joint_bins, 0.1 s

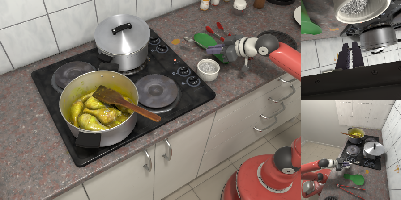R joints 1 -15 -19 90 -2 45 -5, 482 -195 1005, 82 -28 -50, 31 95 -3, 8. Torso joints 183. Camera 516 722 1785, 14 -61 -78, -97 -23 0

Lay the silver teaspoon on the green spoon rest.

136 128 132 132 120 128 141 1 128
